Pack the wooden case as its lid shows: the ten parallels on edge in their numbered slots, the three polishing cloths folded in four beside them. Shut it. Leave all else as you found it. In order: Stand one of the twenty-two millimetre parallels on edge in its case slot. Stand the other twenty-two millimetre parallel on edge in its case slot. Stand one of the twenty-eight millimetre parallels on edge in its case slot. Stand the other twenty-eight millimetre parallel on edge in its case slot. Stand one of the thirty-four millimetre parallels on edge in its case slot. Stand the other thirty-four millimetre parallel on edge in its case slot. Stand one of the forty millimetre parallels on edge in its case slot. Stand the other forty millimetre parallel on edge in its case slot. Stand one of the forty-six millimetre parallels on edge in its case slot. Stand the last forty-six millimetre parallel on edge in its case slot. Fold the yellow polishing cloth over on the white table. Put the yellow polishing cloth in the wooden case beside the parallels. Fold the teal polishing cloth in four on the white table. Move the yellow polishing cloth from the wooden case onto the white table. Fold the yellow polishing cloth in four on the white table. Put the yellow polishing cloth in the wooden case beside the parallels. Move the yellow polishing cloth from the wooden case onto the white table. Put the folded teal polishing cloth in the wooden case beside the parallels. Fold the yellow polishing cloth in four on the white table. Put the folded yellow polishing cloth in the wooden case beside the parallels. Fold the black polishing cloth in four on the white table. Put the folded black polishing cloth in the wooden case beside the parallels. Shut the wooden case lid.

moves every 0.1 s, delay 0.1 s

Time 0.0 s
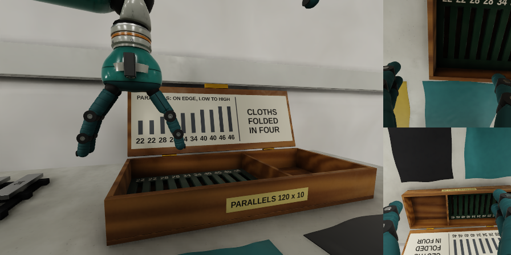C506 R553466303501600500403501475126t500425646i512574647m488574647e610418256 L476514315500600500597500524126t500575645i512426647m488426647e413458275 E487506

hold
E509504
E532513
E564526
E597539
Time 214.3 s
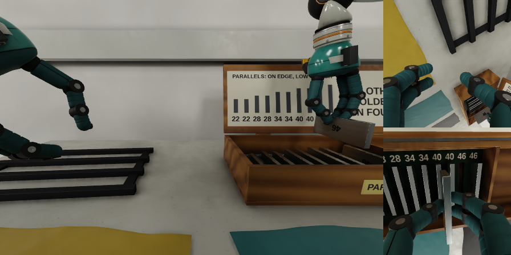C512 R581512336517598496598483501004t500490645i512510646m488510646e610453276 L459513300539588527528461588039t500528645i512472646m488472647e375436249 E500512

R526503503 L490501491489490510500
R522506502e506499494 L490501491490490510500m500501500
R515510501 L490501491490490510500i500501500
R508513500 L489501491490489509500t500498500
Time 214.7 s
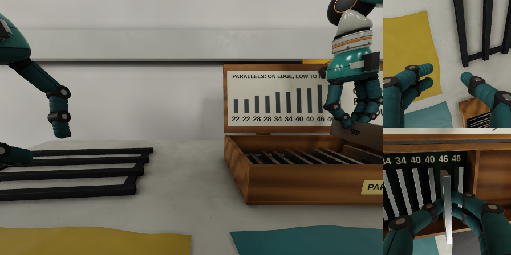C512 R592515337517598495598483501004t500490645i512510646m488510646e614454273 L453514296521596518519478596039t500529646i512472646m488472647e379432253 E500512

R504516500 L489501491490489509500t500494498i500504499m500504499
R502514500 L490501492490491509500t500499500i500501500m500501500e514489510
R500512500 L492502493491492508500
R500509500 L494501495494493507500
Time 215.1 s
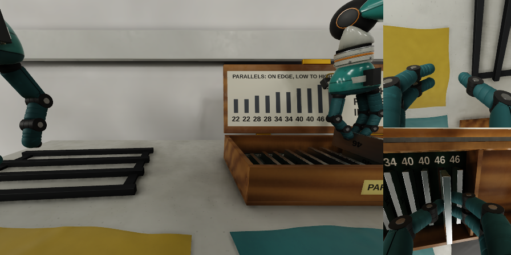C512 R594522337517598495598483501004t500490645i512510646m488510646e615456273 L448514292506600505506495600034t500525645i512474646m488474646e384428257 E500512

R500505500 L496501497496496504500
R500501499
L499500499
hold
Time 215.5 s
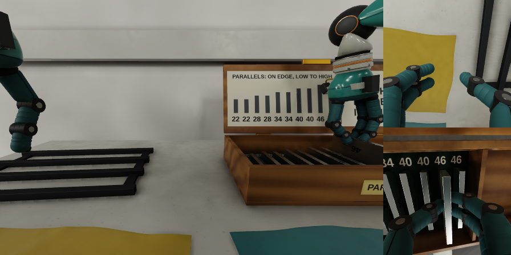C512 R594524337518598495598483501004t500490645i512510646m488510646e615457273 L447515291500600500500500600036t500527645i512474646m488474647e386426259 E500512

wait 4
R500497500
hold
hold
hold
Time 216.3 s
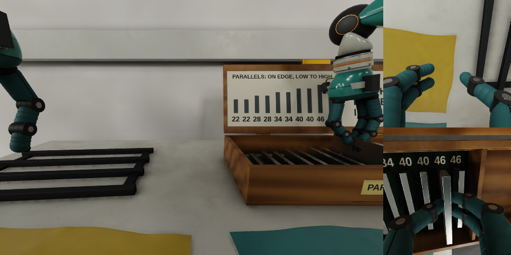C512 R594524337518598495598483501004t500490645i512510646m488510646e615457273 L447515290500600500501500600036t500527645i512474646m488474647e386426259 E500512

hold
R499500499t500529483i500475487m500474485
R499503499499500500500
R500506500
R500507500
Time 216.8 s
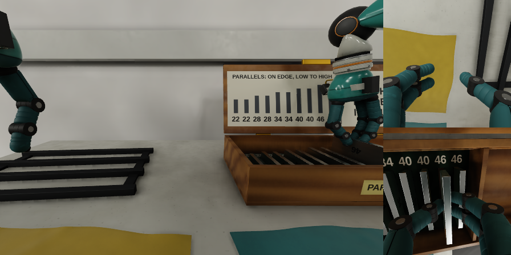C512 R594525337517598494598483501004t500489645i512510646m488510646e615458273 L447515290500600500501500600036t500527645i512474646m488474647e386426259 E500512

R499507500
R499506499500501501500
R499505499
R500504500
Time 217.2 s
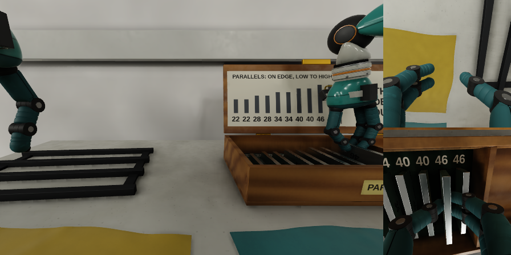C512 R594529337517598494599483500004t500489645i512510646m488510646e615459274 L447515290500600500501500600036t500527645i512474646m488474647e386426259 E500512

R500503500
R500503500
R499503500
hold
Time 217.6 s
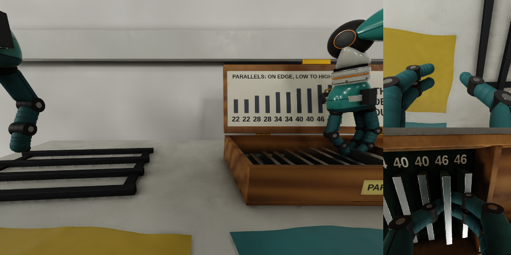C512 R594531337517598494599483500004t500489645i512510646m488510646e615460274 L447515290500600500501500600036t500527645i512474646m488474647e386426259 E500512

R500500500
hold
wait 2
Rt500516493i500487495m500486494
Rt500499500i500499500m500499500
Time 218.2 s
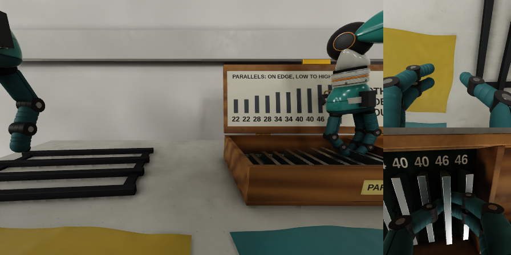C512 R594532337517598494599483500004t500489645i512510646m488510646e615461274 L447515290500600500501500600036t500527645i512474646m488474647e386426259 E500512

Rt500499500i500501500m500501500
Rt500498500i500503500m500503500
Rt500499499
hold
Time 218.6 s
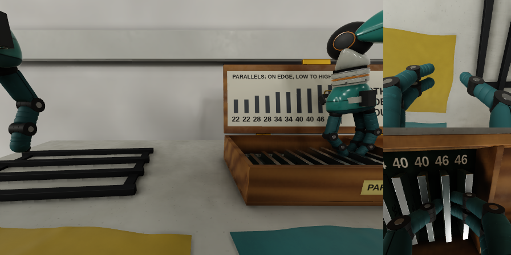C512 R594531337517598494599483500009t500486646i512512647m488512647e615461274 L447515290500600500501500600036t500527645i512474646m488474647e386426259 E500512

hold
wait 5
R500501500
hold
R500501500
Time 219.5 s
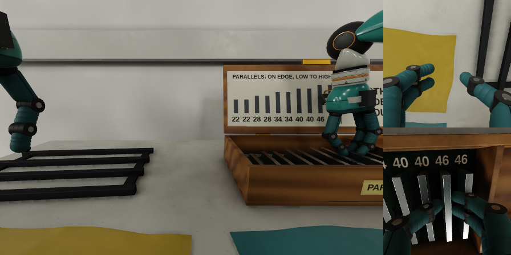C512 R594531337517598494599483500011t500485645i512514647m488514647e615461274 L447515290500600500501500600036t500527645i512474646m488474647e386426259 E500512

hold
hold
R500499500
R500497500
R500493500
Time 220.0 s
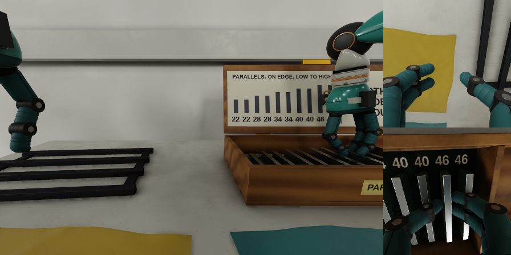C512 R594531337517598494599483500011t500485645i512514647m488514647e615461274 L447515290500600500501500600036t500527645i512474646m488474647e386426259 E500512

R499490499500499500500t500499500i500501500m500501500
R497486498500498500500
R494483497500496502500t500496500i500504500m500504500
R488481494501492504500t500494500i500506500m500506500
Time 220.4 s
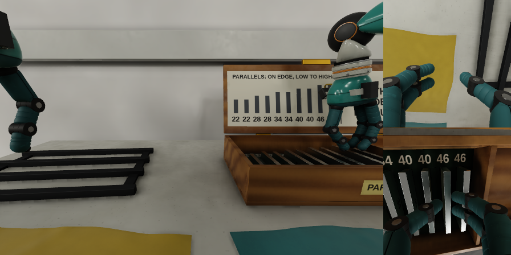C512 R593526336516599495599484503013t500485645i512514647m488514647e615459273 L447515290500600500501500600036t500527645i512474646m488474647e386426259 E500512

R484482490502489505500t500496500i500504500m500504500
R479483487502487506500t500491500i500509500m500509500
R476484486502485506500t500496500i500504500m500504500e506490491
R472488484501484505500t500494500i500506500m500506500e503491494
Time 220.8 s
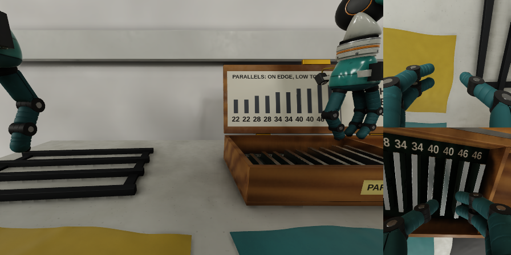C512 R585519332509600500598491520027t500477645i512521647m488521647e618456270 L447515290500600500501500600036t500527645i512474646m488474647e386426259 E500512

R469493482500484503500
R465496481500483502500i500503500m500503500
R464500480499483501500
R464499480499483501500
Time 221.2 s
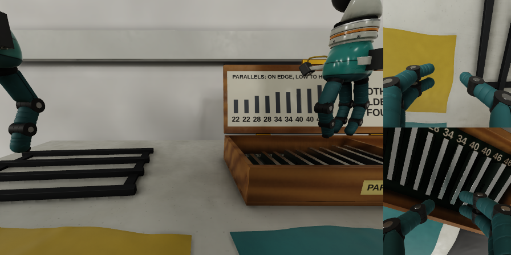C512 R570516325504600502590495544035t500473645i512525647m488525647e619453269 L447515290500600500501500600036t500527645i512474646m488474647e386426259 E500512

R464499480499483501500
R463499479499483501500
R464500479499483500500e487497512
R464500480499483500500e485496513
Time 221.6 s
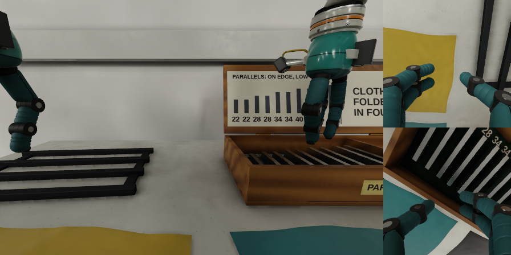C512 R554516316503600502576497565036t500473645i512526647m488526647e615454273 L447515290500600500501500600036t500527645i512474646m488474647e386426259 E500512

R465499480499483501500
R464499480499483501500
R463500479499483501500
R464500479499483501500
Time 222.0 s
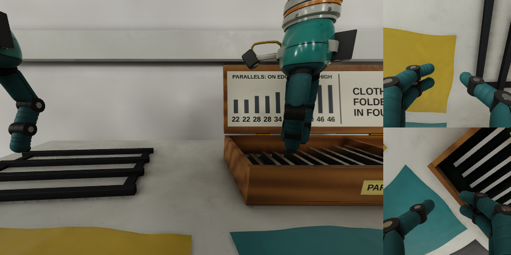C512 R538515307502600501556498583036t500473645i512526647m488526647e607453279 L447515290500600500501500600036t500527645i512474646m488474647e386426259 E500512

R464499480499483501500
R464499480499483501500
R464499480500483501500
R464500480500484501500e468497514
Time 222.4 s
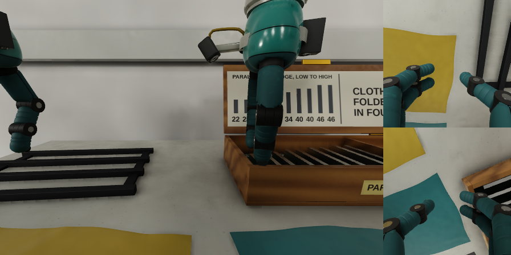C512 R522515298501600501533499595036t500473645i512526647m488526647e596453286 L447515290500600500501500600036t500527645i512474646m488474647e386426259 E500512

R465500480499484500500
R470499483499486500500
R475499486500488501500
R485500491500493501500
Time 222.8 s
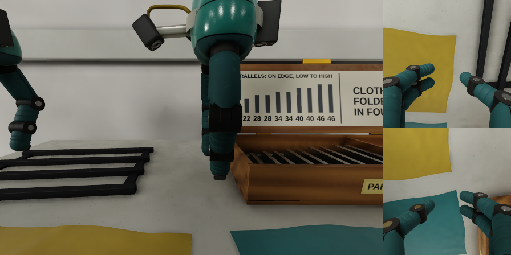C512 R507514291501600500510500599036t500473645i512526647m488526647e582452292 L447514291500600500501500600036t500527645i512474646m488474647e386426259 E500512

R493500496500497501500
hold
hold
hold
B496501500
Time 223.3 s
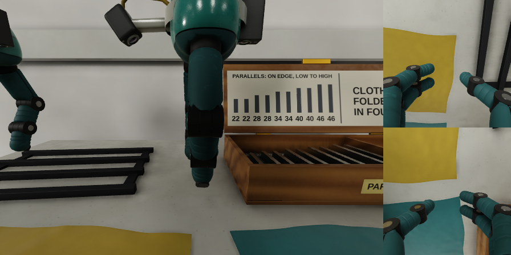C512 R504514289500600500505500600036t500473645i512526647m488526647e578452293 L447514291500600500501500600036t500527645i512474646m488474647e386426259 E500512

B485506500
B470511500
R498498496500500499500 B458515500
B453517501
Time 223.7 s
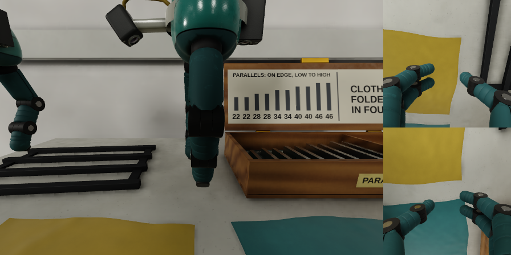C512 R501511289499600500505500600036t500473645i512526647m488526647e574449293 L443511290500600499500501600036t500527645i512474646m488474647e382422257 E500512

B455517501
B463514500
R500501502 B477508500
L501501503
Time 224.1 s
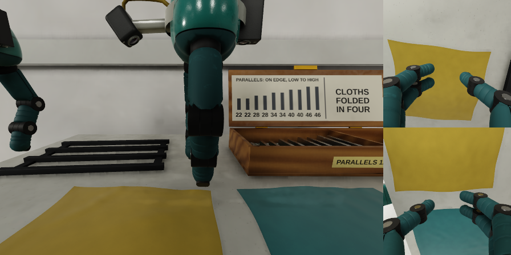C512 R503516285500600500505500600036t500473645i512526647m488526647e577454291 L446516286501600500500500600036t500527645i512474646m488474647e386428255 E500512

hold
hold
hold
hold
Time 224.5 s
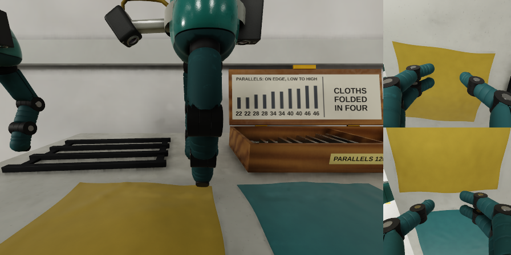C513 R508517287500600500505500600036t500473645i512526647m488526647e582455291 L451517288500600500500500600036t500527645i512474646m488474647e390429255 E500512

hold
hold
hold
hold
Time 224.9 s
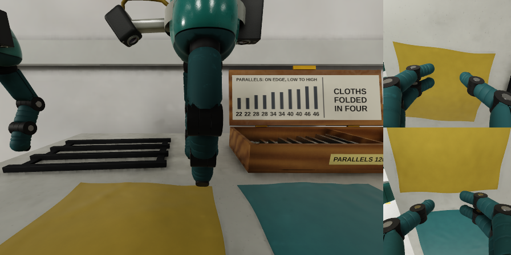C513 R508517287500600500505500600036t500473645i512526647m488526647e582455292 L451517288500600500500500600036t500527645i512474646m488474647e390429255 E500512

hold
E504503
E524516
E554538
